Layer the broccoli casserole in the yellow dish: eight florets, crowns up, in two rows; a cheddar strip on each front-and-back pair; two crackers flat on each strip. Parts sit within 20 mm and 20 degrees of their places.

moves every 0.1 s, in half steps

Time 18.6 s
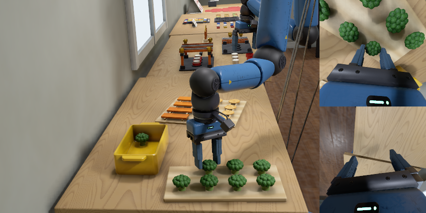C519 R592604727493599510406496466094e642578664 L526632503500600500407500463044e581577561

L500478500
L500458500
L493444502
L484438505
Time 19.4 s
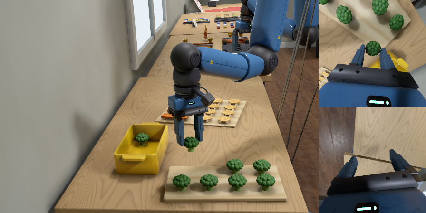C519 R592604727493599510406496466094e642578664 L512616507500600500407500463044e572575557

L401500532
L403500531
L410500531
L419498528
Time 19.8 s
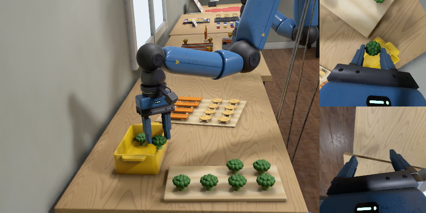C519 R592604727493599510406496466094e642578664 L491616514501600500407501463044e559570554

L439498520
L460498514
L481500506
hold
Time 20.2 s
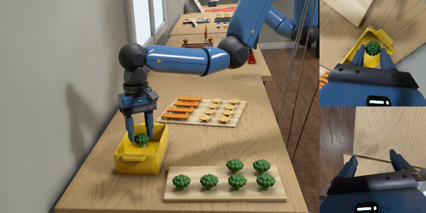C519 R592604727493599510406496466094e642578664 L481616518500600500407500463044e552567553

hold
hold
L500498500500502500500
hold
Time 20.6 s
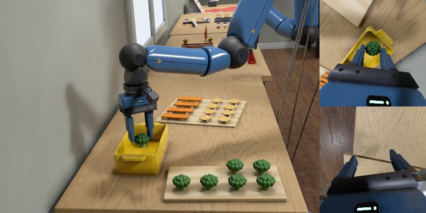C519 R592604727493599510406496466094e642578664 L481616517500600500407500463044e552567553

L500518500
L504548501
L504562501
L502558501
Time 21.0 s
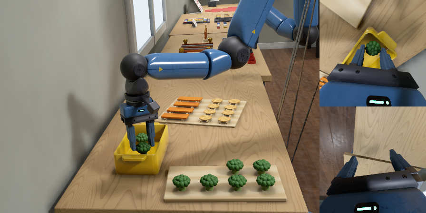C519 R592604727493599510406496466094e642578664 L481625518501600500407500464044e553568553

L500542500
L500524500
L500510500
hold
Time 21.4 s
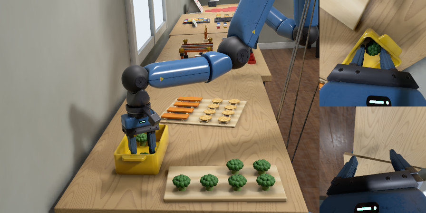C519 R592604727493599510406496466094e642578664 L481631518500600500407500464044e553568553

hold
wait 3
L503498499
hold
hold
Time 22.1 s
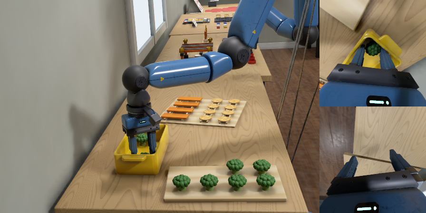C519 R592604727493599510406496466094e642578664 L482631518500600500407500464044e553568553

hold
L500500500500500500505
hold
hold
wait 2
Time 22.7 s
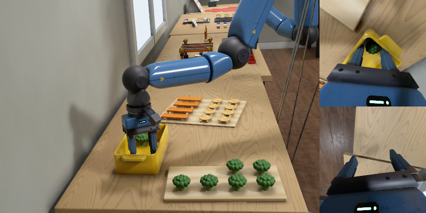C519 R592604727493599510406496466094e642578664 L482631518500600500407500464049e553568553

hold
L500488500
L500468500
L501456498500498500500
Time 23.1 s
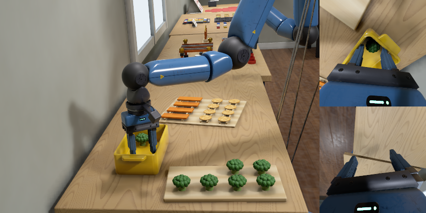C519 R592604727493599510406496466094e642578664 L482629517500600500407500464049e553568553

L504456493500494500500
L515466480500488500500
L527478463500476500500
L535490451500468500500
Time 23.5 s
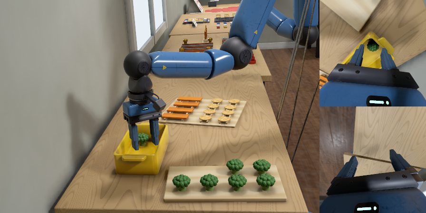C519 R592604727493599510406496466094e642578664 L485620513500600500411500454049e554568552

L539496446500466500500
L539500446500466500500
L539500447500466500500
L539500447501466498500
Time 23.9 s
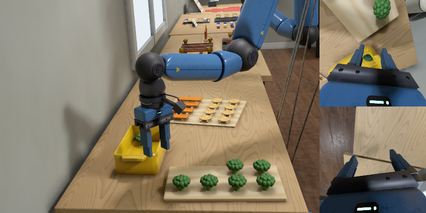C519 R592604727493599510406496466094e642578664 L493620501500600500426500433049e558568548

L539502446501466498500
L537504445500466500500
L537508447500466500500
L535510453498470499500
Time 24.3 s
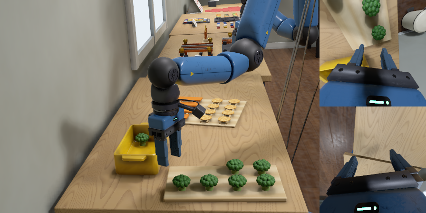C519 R592604727493599510406496466094e642578664 L502621489500600501446501416049e560568543

L528506461498476499500
L517502474500484500500
hold
hold
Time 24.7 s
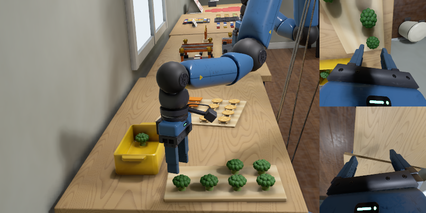C519 R592604727493599510406496466094e642578664 L506622483500600500458500409049e561567540

L499500502
hold
hold
L504520501500500500506
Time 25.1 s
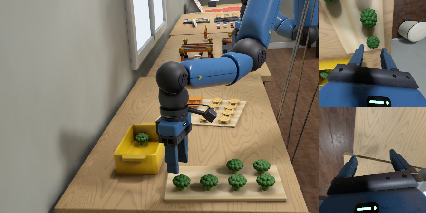C519 R592604727493599510406496466094e642578664 L506623483500600500457500410049e561567541

L504538499
L504540499
L500532500
L500524500
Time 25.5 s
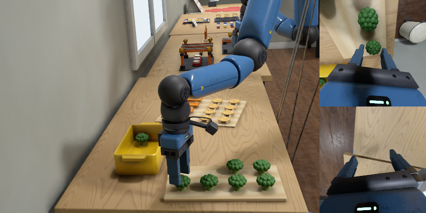C519 R592604727493599510406496466094e642578664 L506631483500600500457501410051e561567541

L500512500
L500504500
hold
L500500500
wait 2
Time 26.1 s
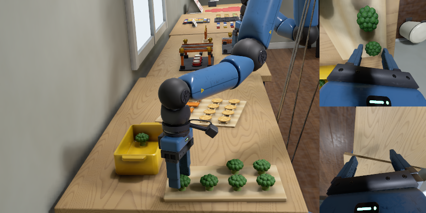C519 R592604727493599510406496466094e642578664 L506632483500600500457500410055e561567541

hold
L500498500500500500497
L500498500500500500496
hold
L502500501500500500497
hold
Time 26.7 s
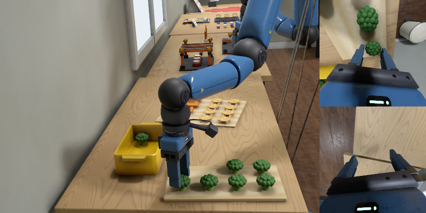C519 R592604727493599510406496466094e642578664 L506632483500600500457500410048e561567541

L500500500500500500497
hold
L500500500500500500497
hold
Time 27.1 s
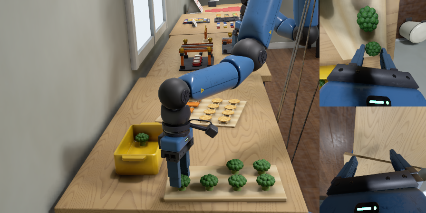C519 R592604727493599510406496466094e642578664 L506632483500600500457500410045e561567541

hold
L500488500
L500468500
L499450504500498500500
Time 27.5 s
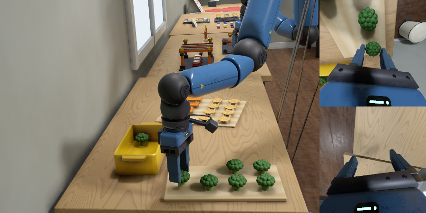C519 R592604727493599510406496466094e642578664 L506629483500600500457500410045e561567541

L498438512500496500500
L492442531500492500500
L485458556500484500500
L480476580500476500500
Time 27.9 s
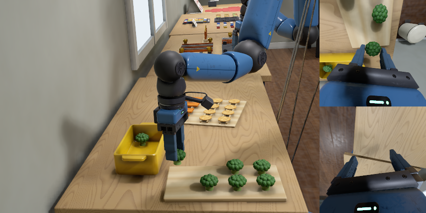C519 R592604727493599510406496466094e642578664 L504617492500600500466500406045e562569545

L477490596500470500500
L475498601501470498500
L475500601503470499500
L475500601502470501500
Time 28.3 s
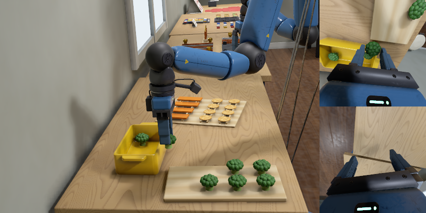C519 R592604727493599510406496466094e642578664 L498616515500600500489500401045e564573555

L473500601500468500500
L475500601500468500500
L475500601502470501500
L476500597502470501500
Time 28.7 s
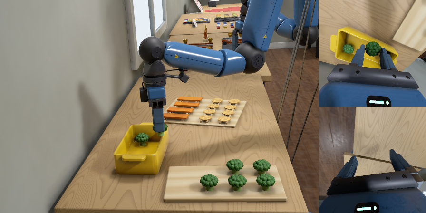C519 R592604727493599510406496466094e642578664 L493616537500600500513500401045e566574563

L476500591502472501500
L479500575502478501500
L487500553500484500500
L492500531500490500500
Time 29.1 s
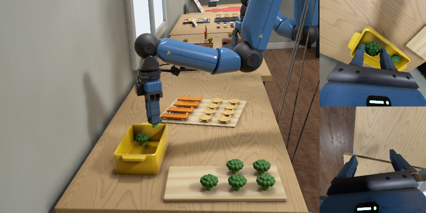C519 R592604727493599510406496466094e642578664 L489616552500600499528499404045e565575567

hold
hold
hold
hold
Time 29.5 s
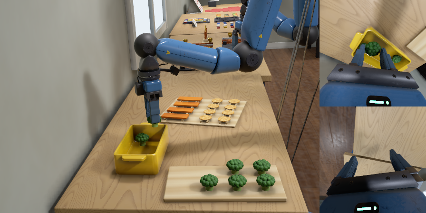C519 R592604727493599510406496466094e642578664 L489616553500600500529500404045e565575568

L502530501
L503562499
L503566499
L500552500
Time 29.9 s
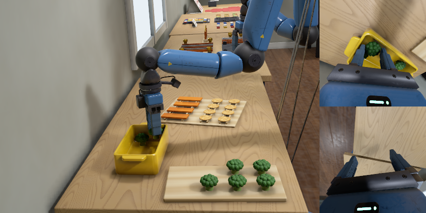C519 R592604727493599510406496466094e642578664 L489626552501600500529500404045e567575568

L500532500
L500516500
L500506500
hold
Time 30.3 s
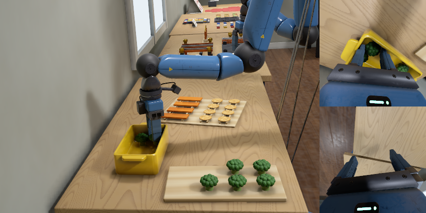C519 R592604727493599510406496466094e642578664 L489631552500600500529500404045e567575568

hold
L500498500500500500505
hold
hold
hold
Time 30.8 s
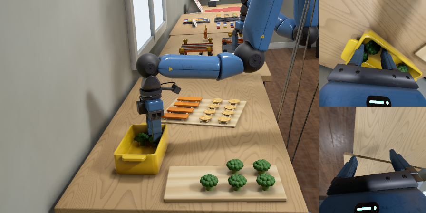C519 R592604727493599510406496466094e642578664 L489631553500600500529500404050e567575568

hold
hold
L500490500
L500470500
L501458496
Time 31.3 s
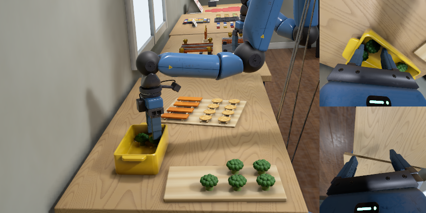C519 R592604727493599510406496466094e642578664 L489628553500600500529500404050e567575568

L504456493
L513464479
L523476455
L535488434
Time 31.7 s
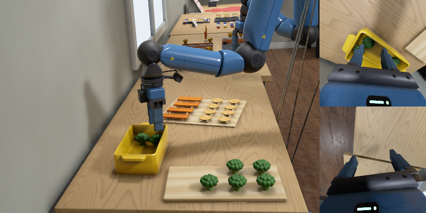C519 R592604727493599510406496466094e642578664 L492621547500600500529500404050e568575567

L542496419
L547500410
L549500409
L547500408
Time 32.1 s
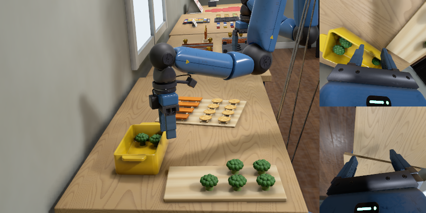C519 R592604727493599510406496466094e642578664 L500620531500600500529500404050e572576563

L547502408500502500500
L547502410
L547504410
L547506408
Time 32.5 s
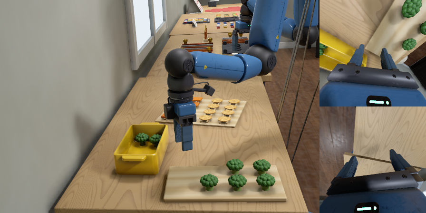C519 R592604727493599510406496466094e642578664 L512621508500600501528501404050e573575557

L547506408
L544506411
L542504419
L533502431
